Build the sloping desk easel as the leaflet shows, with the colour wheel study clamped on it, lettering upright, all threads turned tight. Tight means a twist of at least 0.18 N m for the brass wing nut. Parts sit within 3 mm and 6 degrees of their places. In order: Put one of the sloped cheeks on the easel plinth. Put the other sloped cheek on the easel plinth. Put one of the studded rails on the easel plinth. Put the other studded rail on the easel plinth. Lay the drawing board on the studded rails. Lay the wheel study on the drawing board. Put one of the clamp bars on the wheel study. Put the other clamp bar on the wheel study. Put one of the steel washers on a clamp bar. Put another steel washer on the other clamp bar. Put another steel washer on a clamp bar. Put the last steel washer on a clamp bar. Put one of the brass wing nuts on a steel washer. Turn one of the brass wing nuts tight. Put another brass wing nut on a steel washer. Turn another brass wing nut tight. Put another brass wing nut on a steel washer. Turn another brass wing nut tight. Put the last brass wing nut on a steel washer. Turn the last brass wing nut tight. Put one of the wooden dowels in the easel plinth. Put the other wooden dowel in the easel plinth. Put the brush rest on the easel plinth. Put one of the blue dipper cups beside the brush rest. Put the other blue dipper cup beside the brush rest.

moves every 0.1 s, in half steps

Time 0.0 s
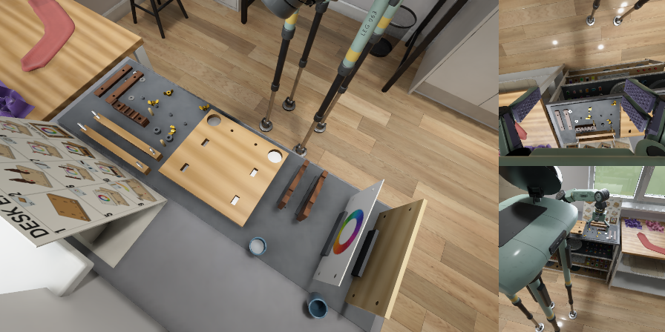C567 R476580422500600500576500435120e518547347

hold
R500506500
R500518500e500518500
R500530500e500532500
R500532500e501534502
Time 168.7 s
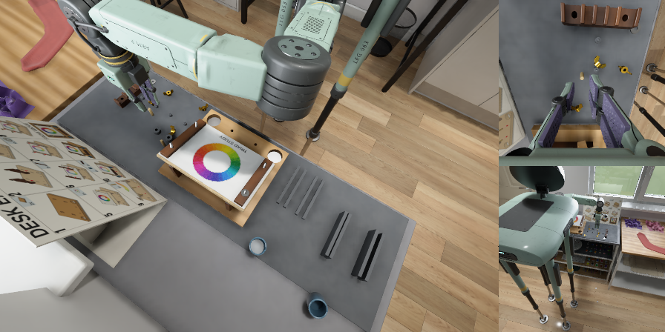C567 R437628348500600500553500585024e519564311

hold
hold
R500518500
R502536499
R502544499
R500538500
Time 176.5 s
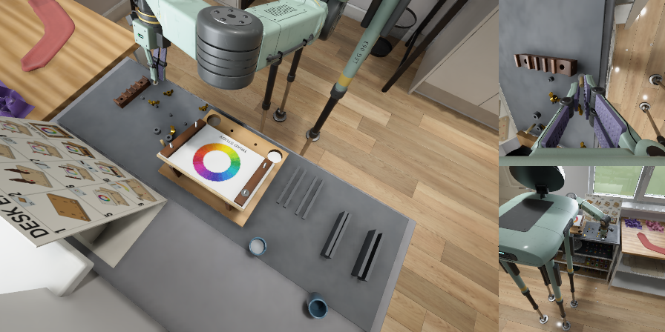C567 R436637380481594472550534580006e496563324

R502500480512500492500
R494500477513500489500
R490500476513500489500
R488500477514500491500
R489500478514500491500
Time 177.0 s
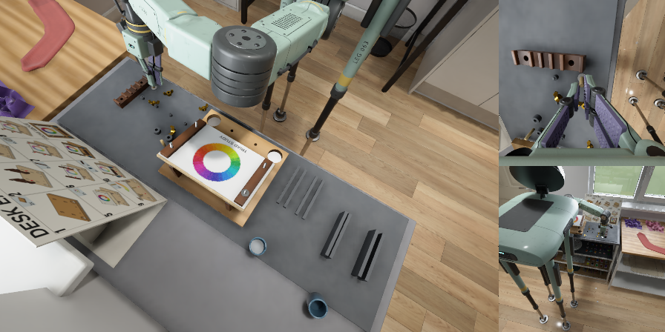C567 R434636375490598484553519583006e501567319

R489500478514500491500
R487502479513500494500
R487502481511500494500
R487502481509500495500
R487502481508500493500
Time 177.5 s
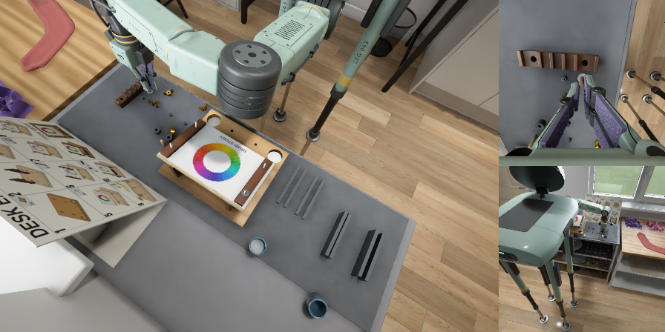C567 R431636370496600494554507584006e504571316

R487502481506500494500
R490502482507500496500
R490500482507500496500
R494496489
R500490500
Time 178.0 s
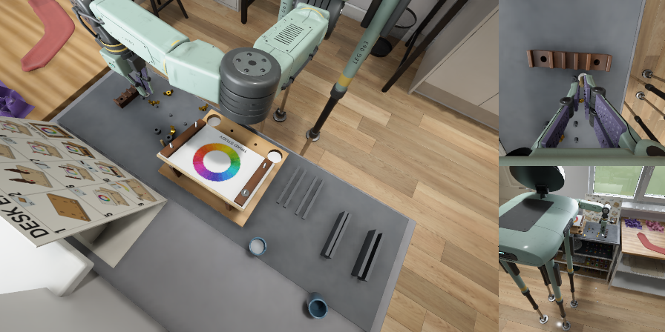C567 R429635366500600500554500584006e504574316

R506490513
R511496520
R509506516
R505510509
R503508503
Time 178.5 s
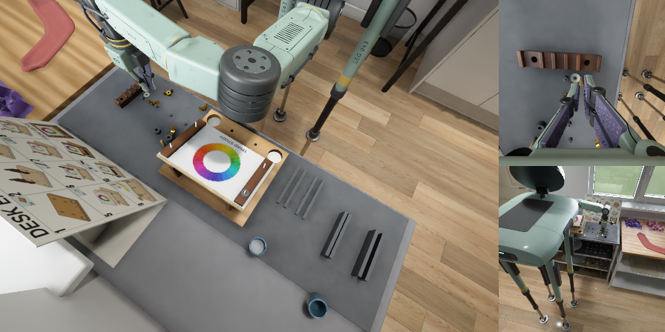C567 R431636369500600500554500584006e504573316

hold
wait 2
R497502499
R497504497500498500500
R496504495
hold
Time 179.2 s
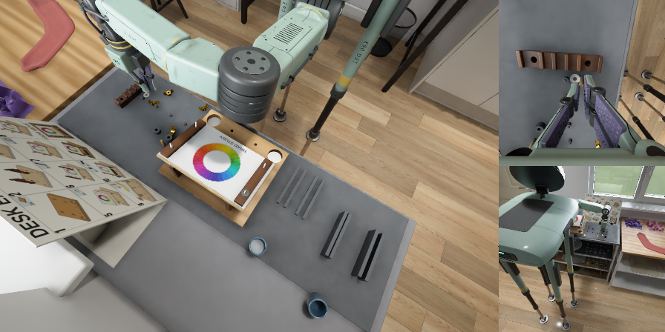C567 R430636369500600500553500585006e504573316

R499498496
R499496498
R499494498
R499494498
R499492498
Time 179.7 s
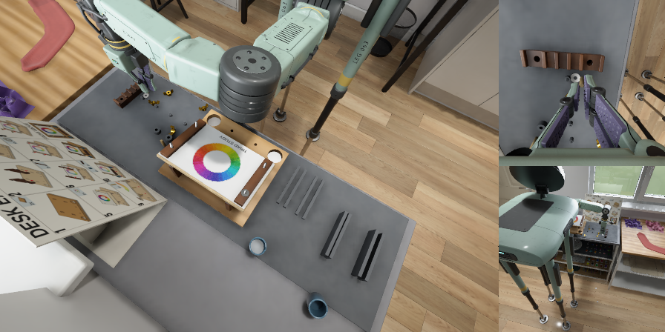C567 R430635368500600500553500585006e504573316

R497492499
hold
hold
hold
R503480495
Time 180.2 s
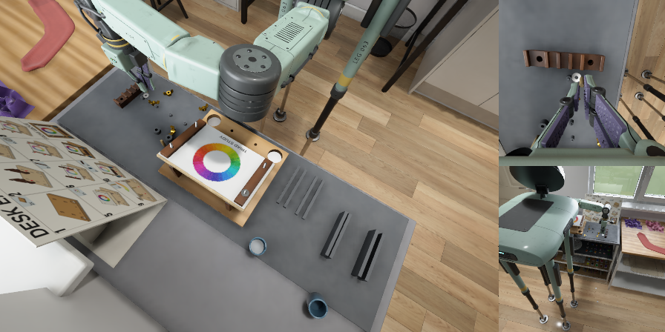C567 R430634368500600500553500585006e504572316

R506464481
R516470446
R525494416
R526512407
R521522423
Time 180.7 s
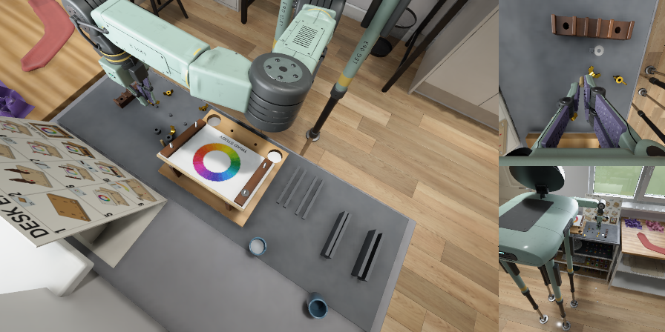C567 R435631351500600500553500585006e515571311

R513526456
R506526481
R501522497
R500516500
hold
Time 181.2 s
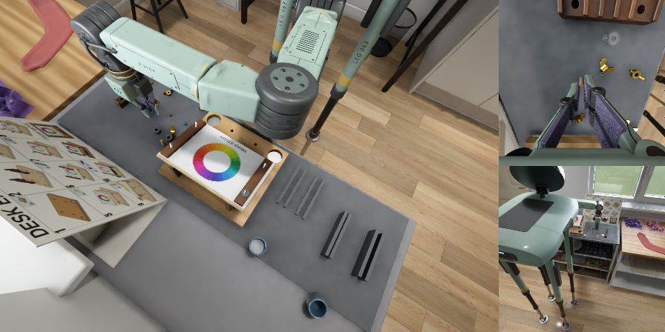C567 R436636347500600500553500585006e518574309

hold
hold
R500500500502500499517
hold
R500500500500500500500
hold
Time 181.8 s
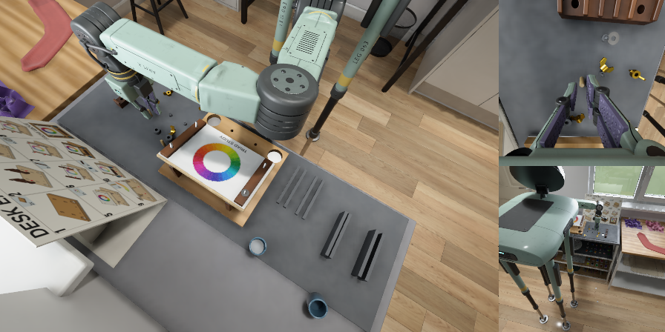C567 R436636347500600500553500585019e518575309

hold
hold
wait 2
R500484500500500500540
R498468501500500500540
R489456510500502500540
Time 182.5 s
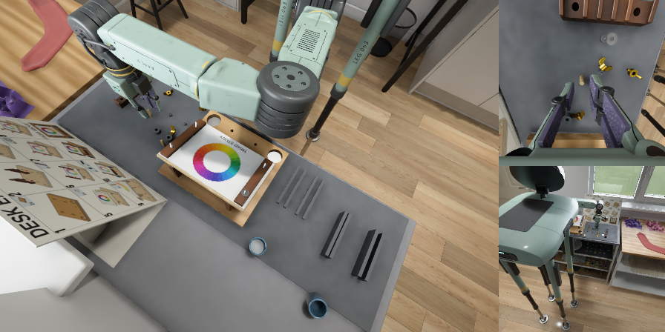C567 R436633347500600500553500585027e518573309

R477454525500502500540
R457462548500504500535
R441470568500506500500
R435478576499506498500
R437484571500506500500
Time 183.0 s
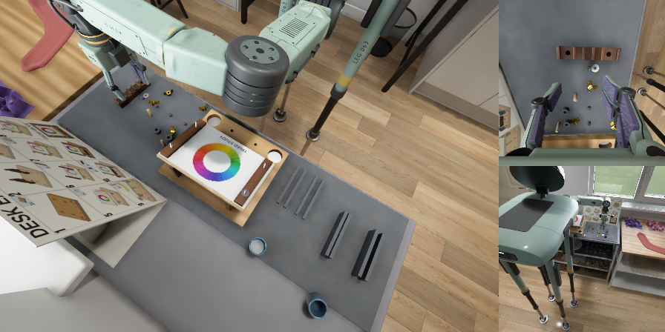C567 R424624360501600500556500583069e504568317

R454506553
R475530527501502502500
R489540510
R497534503
R500520500
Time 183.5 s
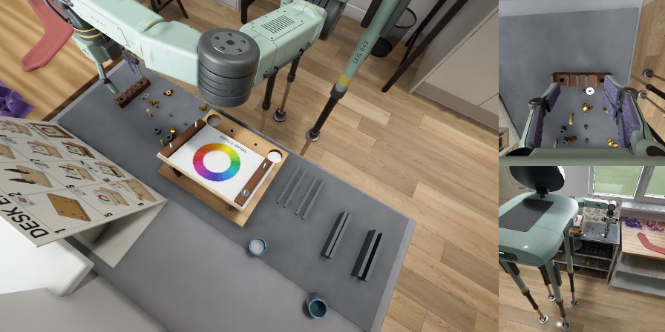C567 R417629368500600500558500581070e495571322

hold
hold
hold
R501514502
R501528502
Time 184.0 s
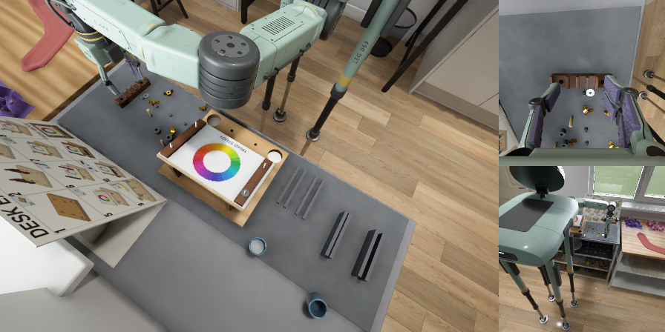C567 R417631368500600500558500581070e495572321

R502532499
R502524499500502500500e499518496
R500514500
hold
hold
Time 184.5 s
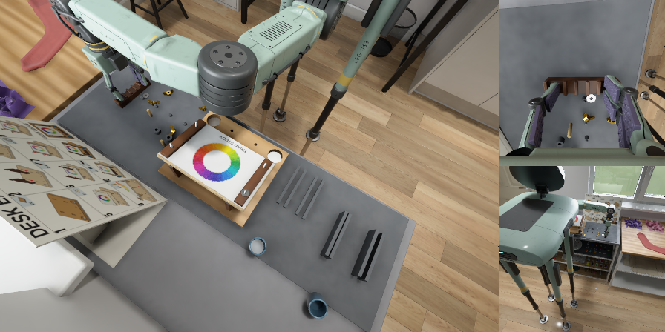C567 R418637368500600500559500581070e495575321

R500500500
R500500500500500500460
R500500500500500500460
R500500500500500500460
R500500500500500500460
R500500500500500500490
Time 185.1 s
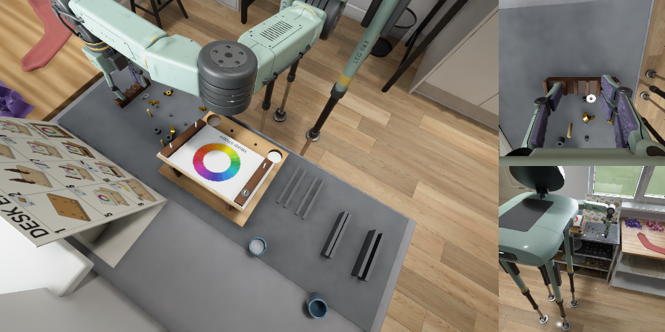C567 R418637368500600500559500581059e495575321

R500500500500500500490
R500500500500500500490
hold
R500498500
R505480503
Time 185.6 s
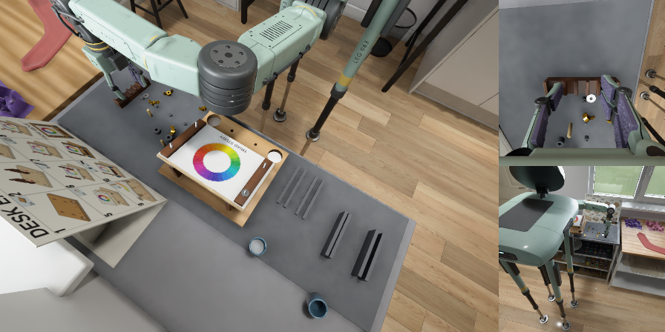C567 R418637368500600500559500581059e495575321

R513464508500498500500
R539466529500496500500
R566482552501494497500
R579496560503492497500
R576506557503492497500
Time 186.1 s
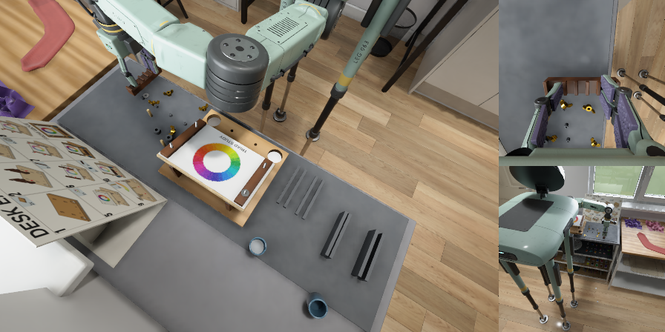C567 R430631377500600501555499583059e499571319

R551520538
R526530521501498497500
R508522506501498497500
hold
R500500500
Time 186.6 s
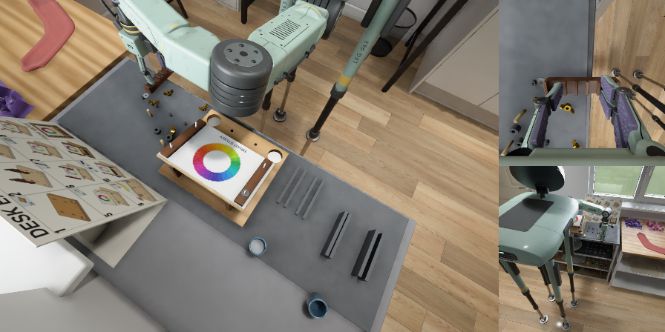C567 R437635382502600502553497585059e501572318

hold
hold
R498502501
R497506499501502502500
R497506497
R498504494
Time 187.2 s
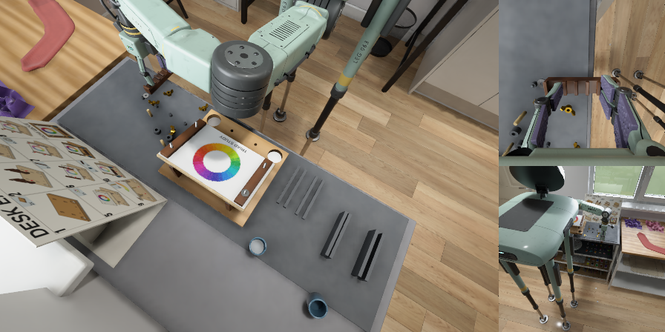C567 R436636382501600502554498584059e501572318

R496500495
hold
R499498498
R499496498
R499492498
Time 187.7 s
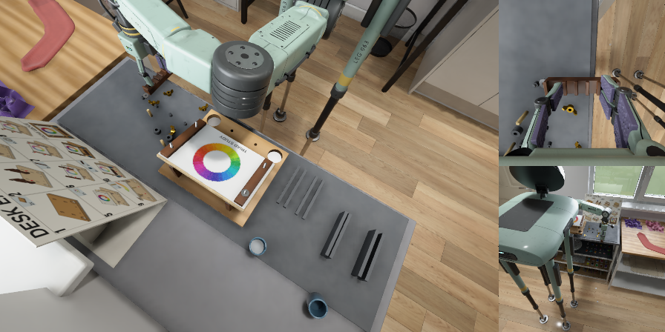C567 R436636381501600502554497584059e501572318

R499492498
R499494498
R497494499
hold
R500498500
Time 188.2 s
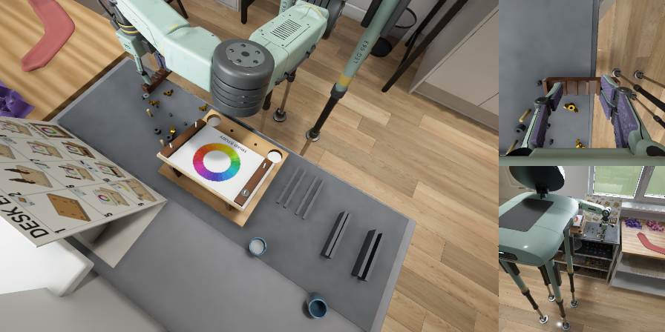C567 R436634381501600502554498584059e501572318

hold
hold
R501502504
R504506507
R504508505
R501510502
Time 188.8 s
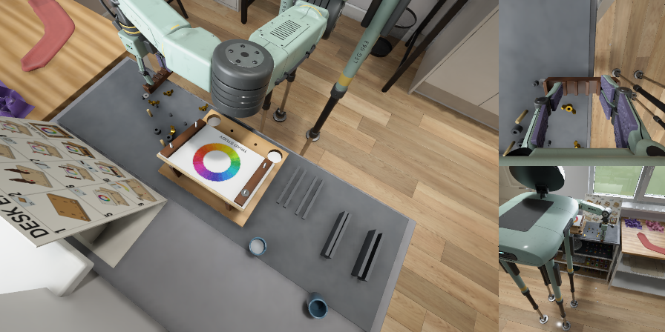C567 R436636382501600502554498584059e501572318

R499506498
R499504496
R496500495
R496500495
hold
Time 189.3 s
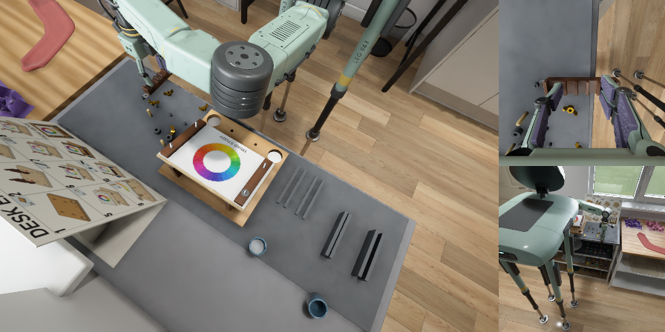C567 R436636381501600503554497584059e501573318

hold
hold
R499498498
R499496498
R499494498
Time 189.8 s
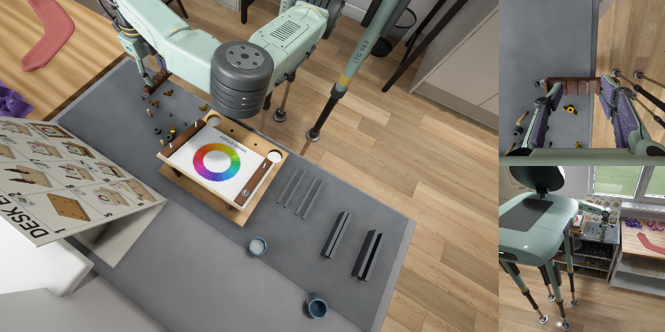C567 R436636381501600503554497584059e501573318

R499492498
R499492496
R499494496
R499496498
hold
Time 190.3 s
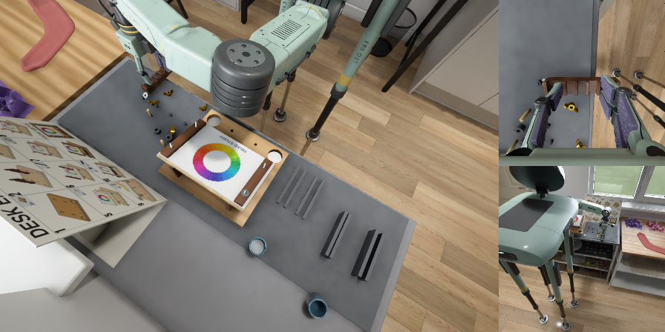C567 R436634381501600502554498584059e501572318

hold
hold
R497500497
R496498495
R496496493
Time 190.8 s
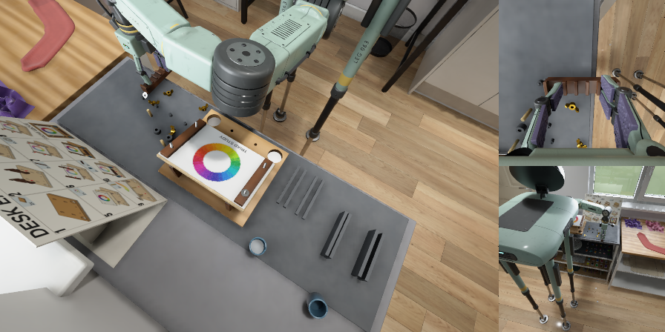C567 R435634380501600502554498584059e501572318

R495496491
R494498489
R494502489
R497504491502500499500
R497504492
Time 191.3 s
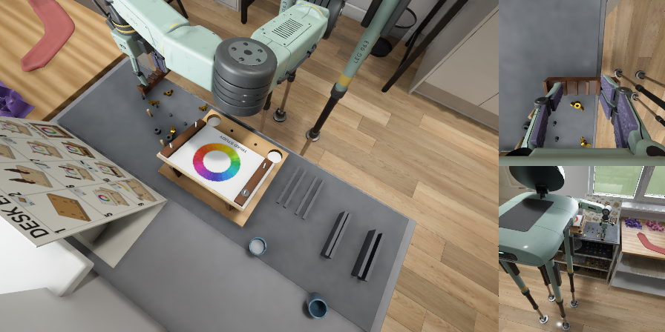C567 R434633378500600502554499584059e502571317

R498504494
R499504496
R503502501
R504498507
R507496508
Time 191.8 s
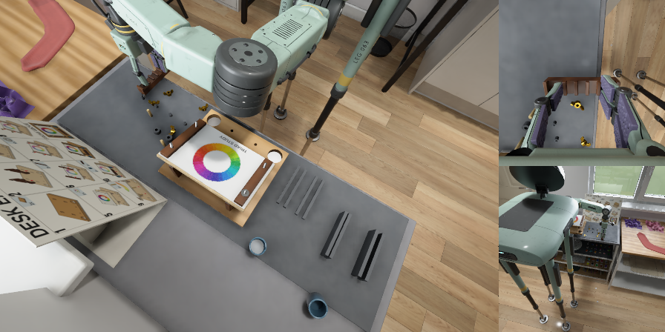C567 R434632378500600503554498584059e502571317

R507494508
R504494505
hold
hold
hold
B497499500
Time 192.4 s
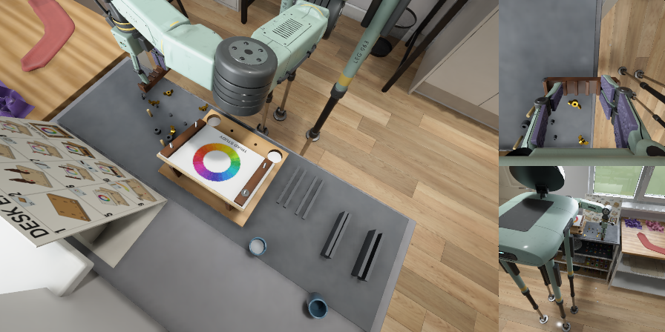C567 R435631379501600503554497584059e502570317

B487495500
B473490500
B460486499
B450483499
B444480499
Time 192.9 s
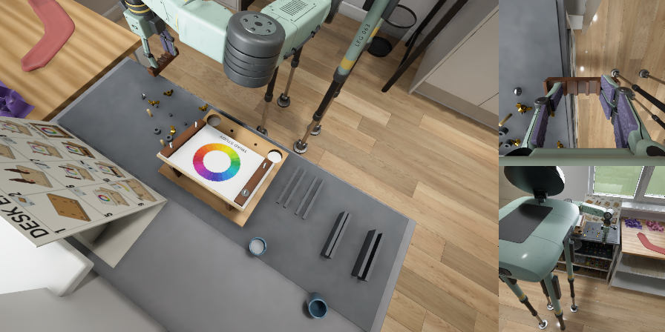C567 R439631398501600503554497584059e506571333

B441479499
B443479499
B448481500
B458485500
B471490499
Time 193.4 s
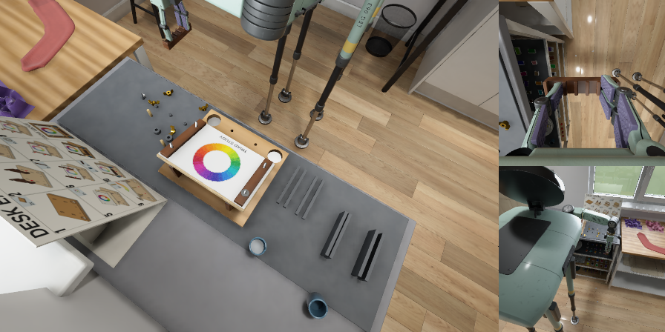C567 R446631426500600502554498584059e513570362

B485495499
hold
hold
hold
hold
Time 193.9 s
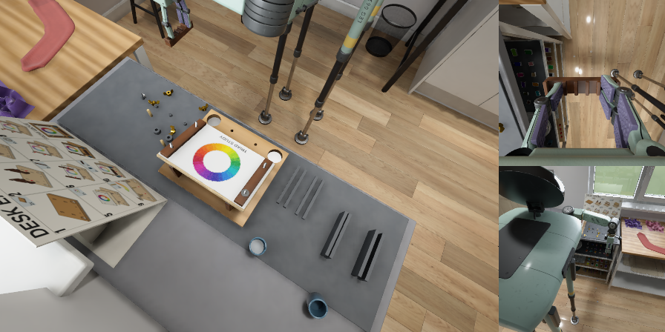C567 R447631428501600503554497584059e514571366

hold
hold
R501502502500502500500
R506514517500516500500
R509528535498534501500
R516546554498552501500
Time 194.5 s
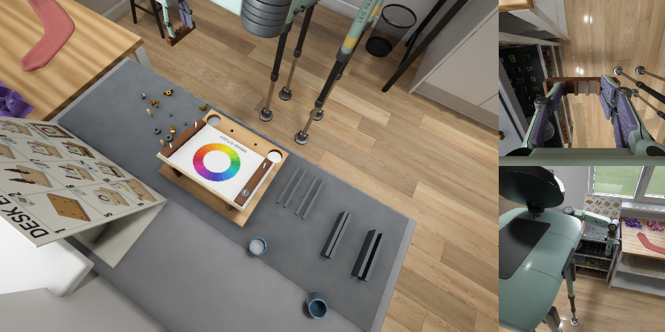C567 R448634431501600502564498577059e512572367

R520558565499562503500
R522572566499568503500
R520580561498568501500
R518592549500566500500
R516602537501562502500
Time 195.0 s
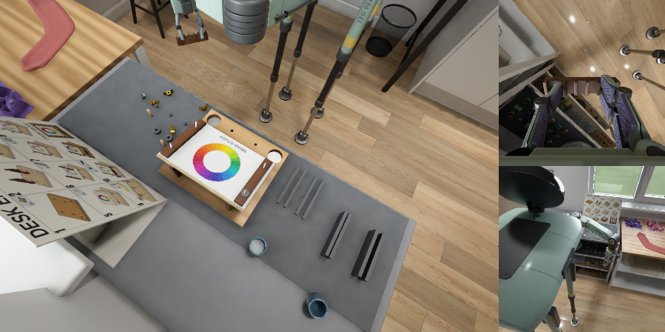C567 R452651446501600500594499533059e502582372

R511608522501554502500
R509610508500546500500
R508612497500540500500
R506614492501538502500
R506612492501536502500
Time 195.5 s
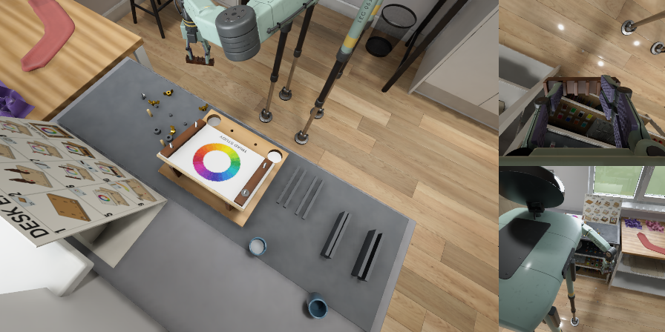C567 R455684449500600500599500485059e499596375

R506610492500536500500
R506608492500534500500
R504598492501532502500e501550510
R504572492501524502500
R503548495500516500500
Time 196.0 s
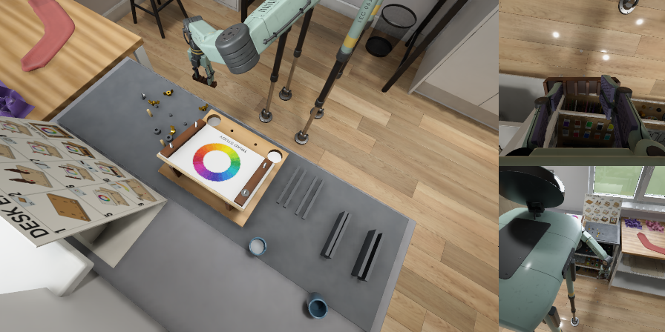C567 R456710447500600500591500457059e498609377

R501522497
hold
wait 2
R500500500
R500502500
R500506500e502508499
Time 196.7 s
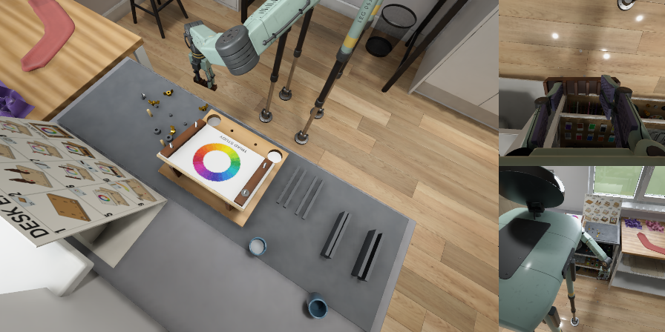C567 R456713447500600500589500455059e498610378

R500512500e502514499
R500520500e500520500
R500526500e500526500
R500532500e500532500
R500538500e500536500
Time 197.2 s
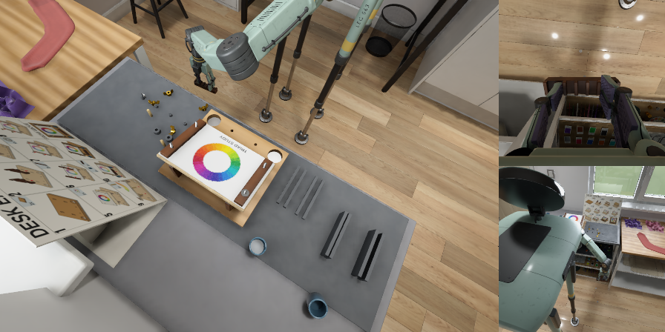C567 R456718447500600500589500455059e498616378

R500544500e500542500
R500550500e501546502
R500544500e500540500
R500540500e500538500
R500536500e499538498
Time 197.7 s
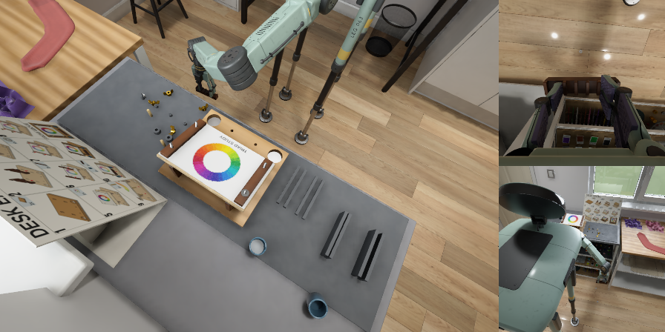C567 R456730447500600500589500455059e498627378

R500542500e500542500
R500540500e500540500
R500540500e500540500
R500538500e501540497
R500540500e501542497
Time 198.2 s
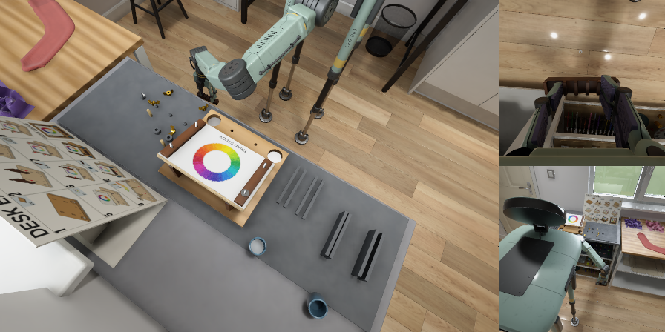C567 R456741447500600500589500455059e498638378

R500542500e500542500
R500544500e500542500
R500544500e500542500
R500542500e500542500
R500540500e500540500
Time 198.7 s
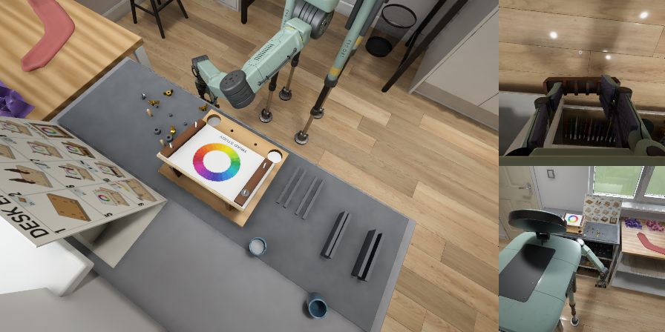C567 R456752447500600500589500455059e498649378

R500540500e500540500
R500540500e500540500
R500542500e500542500
R500540500e500540500
R500536500e501536497
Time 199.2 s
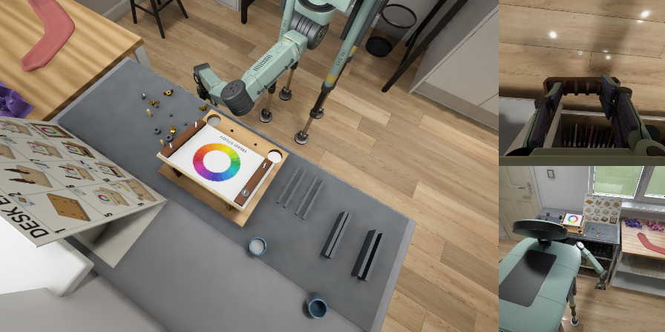C567 R456763447500600500589500455059e498660378

R500536500e501538497
R500542500e500542500
R500544500e500544500
R500542500e500540500
R500540500e500540500
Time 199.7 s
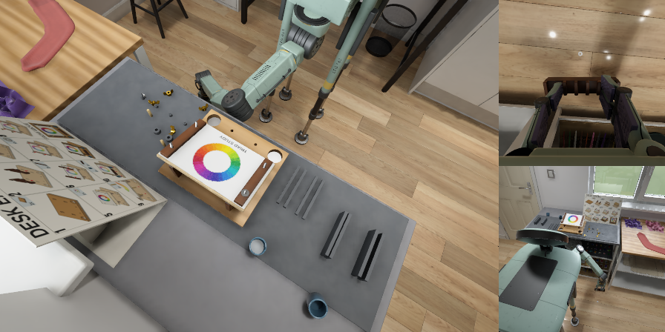C567 R456774447500600500589500455059e498671378

R500540500e500540500
R500540500e501540497
R500540500e499540498
R500542500e500542500
R500544500e500544500
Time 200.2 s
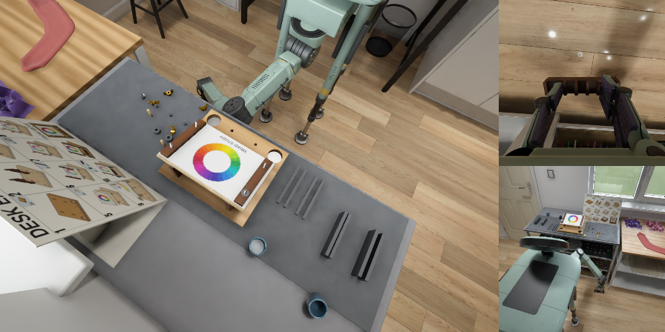C567 R457784447500600500589500455059e498682378

R500542500e502542499
R500538500e500538500
R500538500e500538500
R500538500e500538500
R500536500e500536500
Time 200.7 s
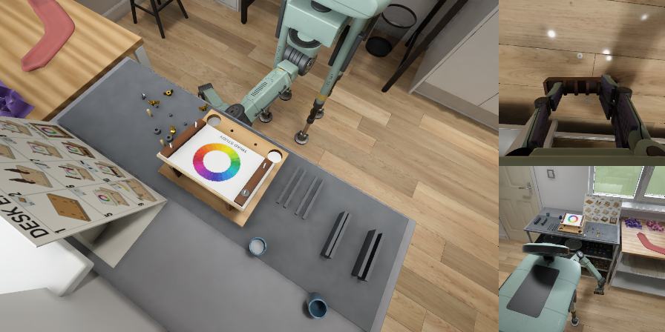C567 R456795447500600500589500455059e498692378

R500536500e499536498
R500542500e499542498
R500546500e500546500
R500546500e500546500
R500540500e501542497
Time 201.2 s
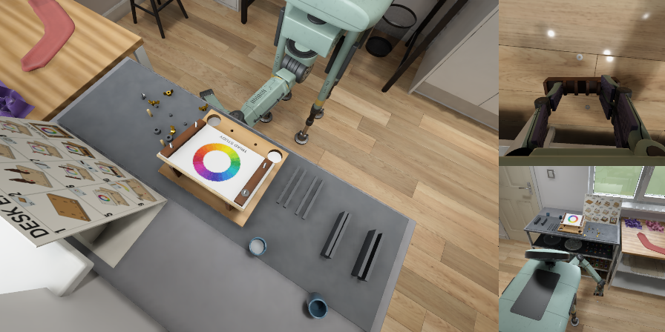C567 R456806447500600500589500455059e498703378

R500534500e501540497
R500526500e501530497
R500520500e499522498
R500514500
hold
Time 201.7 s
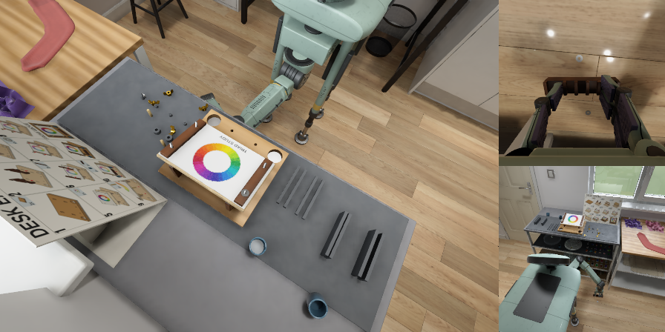C567 R457812447500600500589500455059e498710378

hold
R503508482
R505514458
R508520434
R510524417
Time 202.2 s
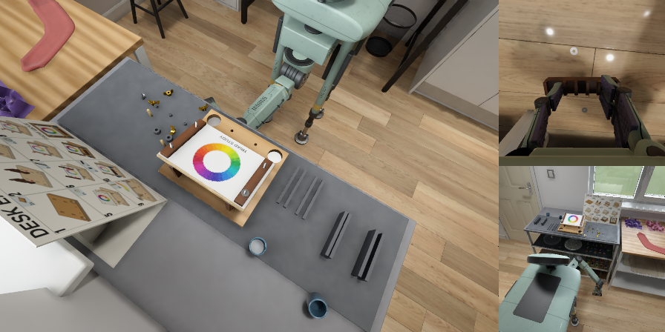C567 R457815439500600500589500455059e502710374

R513528407499498498500
R513528407
R513528405
R511528408499500498500
R513532411
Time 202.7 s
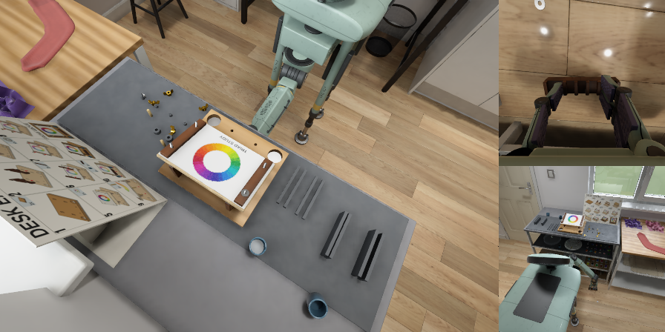C567 R461822415502600500590499456059e514708365

R511534425499498498500
R506538449
R501534478
R502522493
hold
